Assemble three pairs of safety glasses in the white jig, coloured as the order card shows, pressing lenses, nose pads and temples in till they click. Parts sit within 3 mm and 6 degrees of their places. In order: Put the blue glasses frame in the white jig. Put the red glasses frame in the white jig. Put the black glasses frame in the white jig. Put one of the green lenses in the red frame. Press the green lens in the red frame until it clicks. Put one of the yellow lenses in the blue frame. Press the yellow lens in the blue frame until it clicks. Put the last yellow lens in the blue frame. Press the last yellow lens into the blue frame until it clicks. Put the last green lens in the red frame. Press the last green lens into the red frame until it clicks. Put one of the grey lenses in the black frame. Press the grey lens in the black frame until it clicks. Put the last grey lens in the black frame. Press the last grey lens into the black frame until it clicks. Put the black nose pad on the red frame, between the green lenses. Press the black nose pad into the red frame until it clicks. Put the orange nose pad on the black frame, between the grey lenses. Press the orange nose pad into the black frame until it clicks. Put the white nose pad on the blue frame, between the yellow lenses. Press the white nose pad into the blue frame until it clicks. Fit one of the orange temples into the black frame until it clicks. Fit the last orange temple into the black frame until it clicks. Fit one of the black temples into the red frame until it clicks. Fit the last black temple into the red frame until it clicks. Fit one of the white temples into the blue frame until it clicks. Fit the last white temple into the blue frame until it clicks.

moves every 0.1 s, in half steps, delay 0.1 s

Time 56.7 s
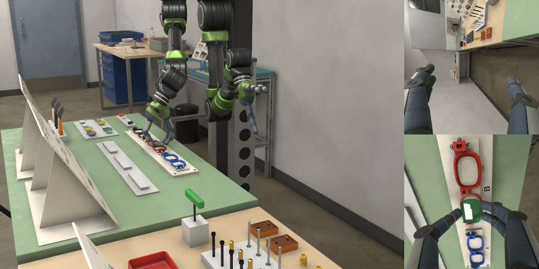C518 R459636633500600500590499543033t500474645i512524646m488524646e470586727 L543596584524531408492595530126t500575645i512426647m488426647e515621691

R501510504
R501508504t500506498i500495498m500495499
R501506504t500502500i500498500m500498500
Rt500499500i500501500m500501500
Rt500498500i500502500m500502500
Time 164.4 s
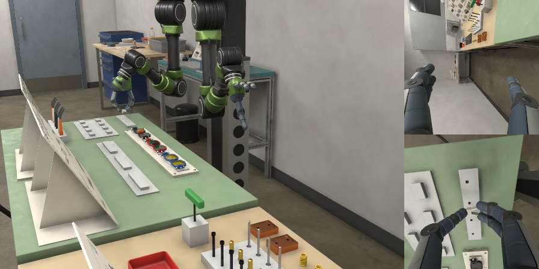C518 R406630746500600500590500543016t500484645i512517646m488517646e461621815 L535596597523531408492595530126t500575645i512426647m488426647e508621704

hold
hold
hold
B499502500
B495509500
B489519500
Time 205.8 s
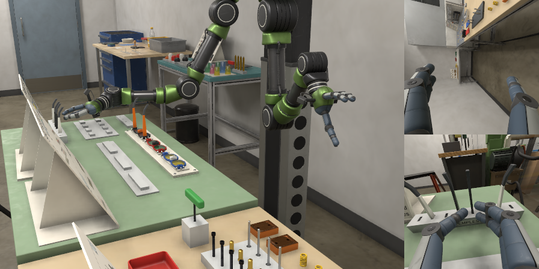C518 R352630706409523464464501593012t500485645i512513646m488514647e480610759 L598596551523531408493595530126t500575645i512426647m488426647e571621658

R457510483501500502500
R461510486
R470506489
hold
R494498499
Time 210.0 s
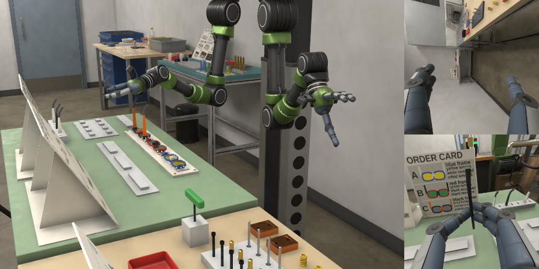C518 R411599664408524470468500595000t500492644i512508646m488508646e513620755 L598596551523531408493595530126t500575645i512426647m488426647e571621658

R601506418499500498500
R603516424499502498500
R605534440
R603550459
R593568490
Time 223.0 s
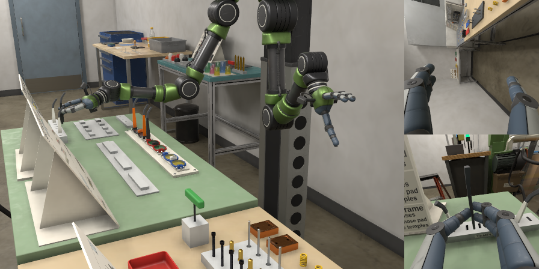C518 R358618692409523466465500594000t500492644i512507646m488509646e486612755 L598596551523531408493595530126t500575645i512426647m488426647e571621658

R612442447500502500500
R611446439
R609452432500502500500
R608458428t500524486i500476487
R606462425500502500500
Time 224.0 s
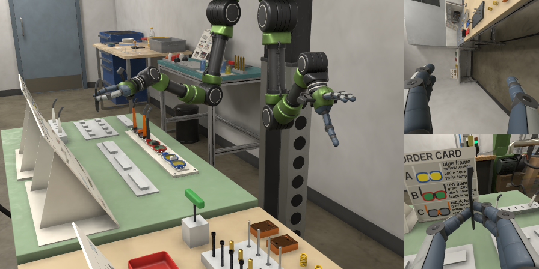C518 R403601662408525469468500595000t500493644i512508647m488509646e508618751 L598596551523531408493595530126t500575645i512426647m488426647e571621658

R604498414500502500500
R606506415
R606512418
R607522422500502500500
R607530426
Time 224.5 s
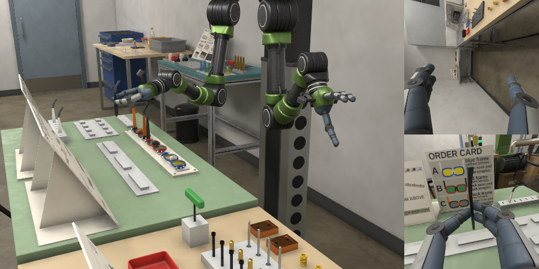C518 R423601646408525470469500595000t500493644i512508647m488509646e512618747 L598596551523531408493595530126t500575645i512426647m488426647e571621658

R609538430499502498500
R610546437
R610554444499502498500
R606560454t500524486i500475485m500475486
R599566464
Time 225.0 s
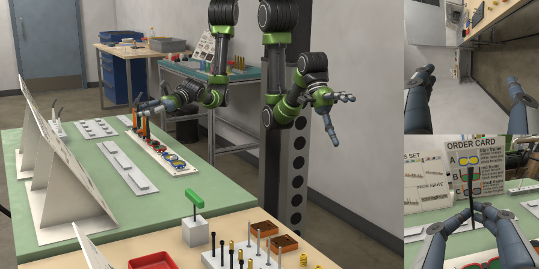C518 R448611630407526472471500596000t500493644i512508647m488509646e518618743 L598596551523531408493595530126t500575645i512426647m488426647e571621658

R587566474
R565558485500500500500
R540542492
R520524498
hold
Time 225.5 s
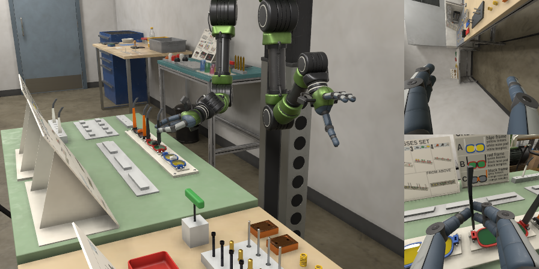C518 R462623625407525472471500596000t500493644i512508647m488508646e521618742 L598596551523531408493595530126t500575645i512426647m488426647e571621658

hold
hold
hold
R499498503500502500500
hold
hold
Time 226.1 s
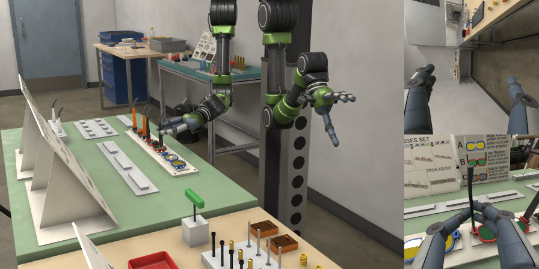C518 R463624625407526473472500596000t500493644i512508647m488508646e521618742 L598596551523531408493595530126t500575645i512426647m488426647e571621658

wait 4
R501498504
Rt500523487i500474485m500475485
hold
hold
R499502503
R499506503501500502500
R501510504
R501514504504500502500
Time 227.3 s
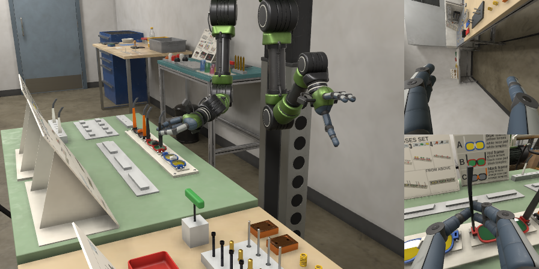C518 R462625625407525473472500596000t500493644i512508647m488508646e521618742 L598596551523531408493595530126t500575645i512426647m488426647e571621658

R501512504
R499510503
hold
hold
hold
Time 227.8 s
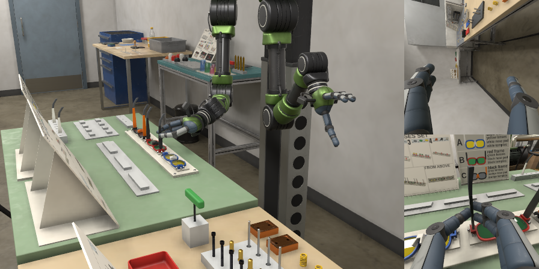C518 R462627625407525474472498596000t500492644i512508647m488508646e521618742 L598596551523531408493595530126t500575645i512426647m488426647e571621658

R502502503
R502504503
R502510503
R499514503
R499518503
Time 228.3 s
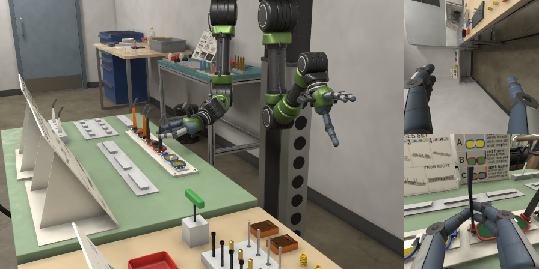C518 R462628625407525473472498596000t500493644i512508647m488508646e521618742 L598596551523531408492595530126t500575645i512426647m488426647e571621658

R499520503
hold
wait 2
R499512506t500521489i500482491m500483492
R499508506t500507497i500494498m500494498
R499504506t500499500i500501500m500501500
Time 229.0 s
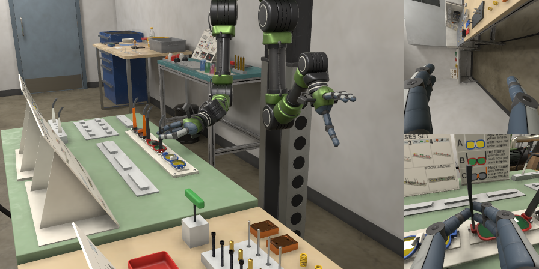C518 R463628625407524473472498596000t500492644i512508647m488509646e521618742 L598596551523531408492595530126t500575645i512426647m488426647e571621658

R499500506t500498500i500502500m500502500
Rt500497500i500503500m500503500
R499496503t500497500i500504500m500504500
R499496503t500497500
hold
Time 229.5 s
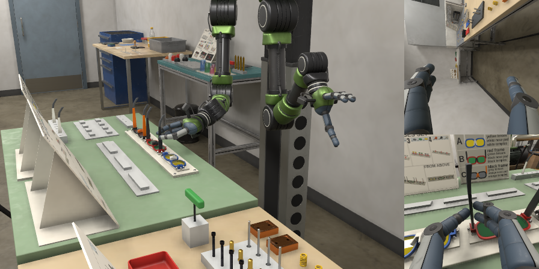C518 R462628625407525474472498596006t500488644i512512647m488512647e521618743 L598596551523531408493595530126t500575645i512426647m488426647e571621658

Ri500502500
Rt500499501
R505498504t500498501
R512496506m500501500
R525490512
R538484520t500499500
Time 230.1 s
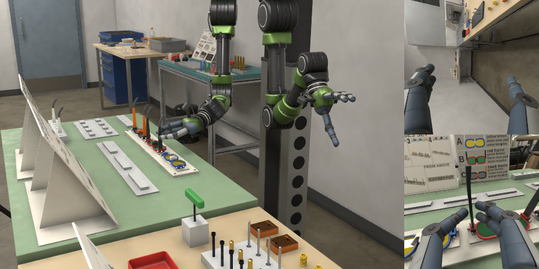C518 R463628626407525474472498596013t500485645i512515647m488515647e521618743 L598596551523531408493595530126t500575645i512426647m488426647e571621658

R544472535t500500501i500499499m500499500
R539460556t500501500
R523444576498500501500t500501500
R505434591498498501500
R484426601
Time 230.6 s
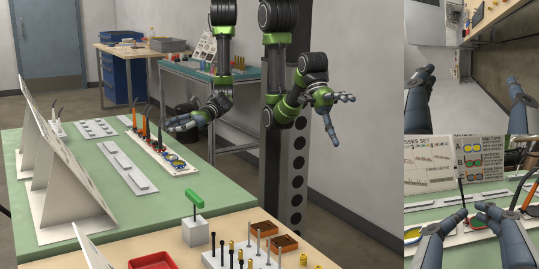C518 R470620635407525473472498596012t500485646i512514646m488514647e523620754 L598596551523531408493595530126t500575645i512426647m488426647e571621658

R465424601
R448426597498498501500
R432428588
R419434580
R407440573498498501500
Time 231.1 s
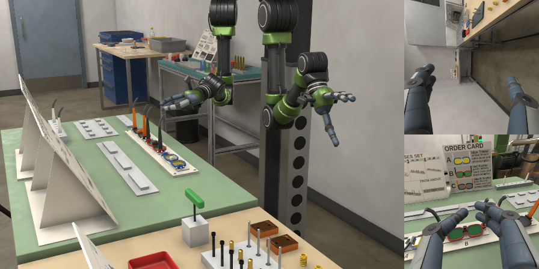C518 R461605655408525471470499595011t500485646i512514646m488514647e524621768 L598596551523531408493595530126t500575645i512426647m488426647e571621658

R397448566
R388456560
R384464553
R380470548498498501500
R377480543
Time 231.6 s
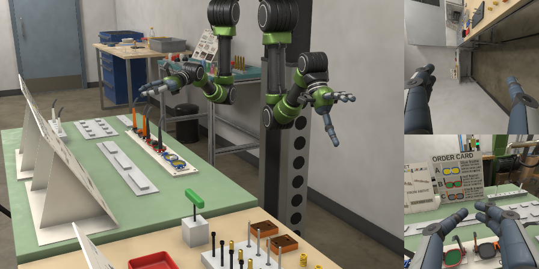C518 R440596666408525470469499595011t500485646i512514646m488514647e524621767 L598596551523531408493595530126t500575645i512426647m488426647e571621658

R373488541
R372498537500498500500
R373508534
R375518533498498501500
R375528530498498501500
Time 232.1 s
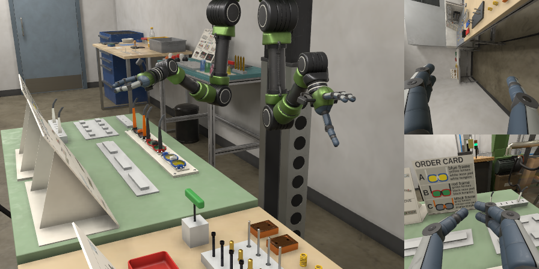C518 R411595675409525468467500594011t500485646i512514646m488514647e513620759 L598596551523531408493595530126t500575645i512426647m488426647e571621658

R379538529498498501500
R383550527
R390562527500498500500
R396574525500498500500
R408586525498496501500
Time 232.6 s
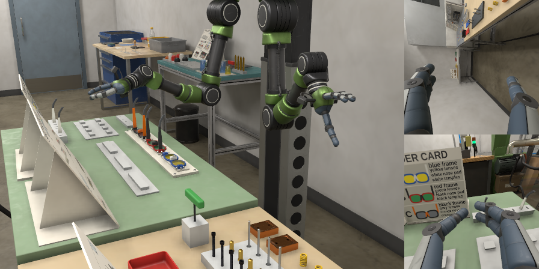C518 R386605680409524466465500594011t500485646i512514646m488514647e501617755 L598596551523531408493595530126t500575645i512426647m488426647e571621658

R418596525
R428598523
R436592517
R448574509
R462550502
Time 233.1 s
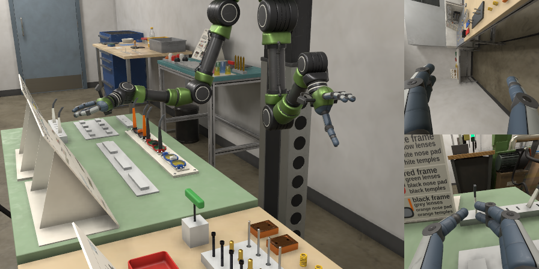C518 R369624684409523464464501593011t500485646i512514646m488514647e491614754 L598596551523531408493595530126t500575645i512426647m488426647e571621658

R476528500500498500500
hold
hold
hold
hold
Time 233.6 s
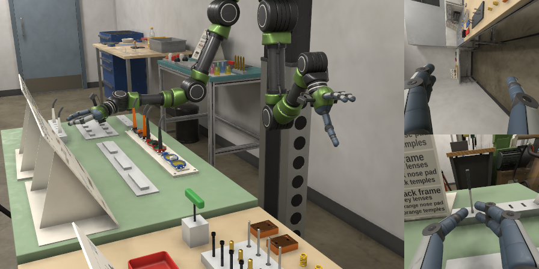C518 R364630683410523464463501593011t500485646i512514646m488514647e488613753 L598596551523531408493595530126t500575645i512426647m488426647e571621658

hold
hold
hold
R502498499
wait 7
R490502500500502500500
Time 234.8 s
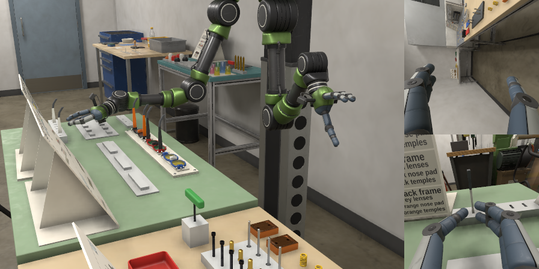C518 R364630683410523464463501593011t500485646i512514646m488514647e488613753 L598596551523531408493595530126t500575645i512426647m488426647e571621658

R478506493
R463508489
R457510486500502500500
R459508487
R470506489
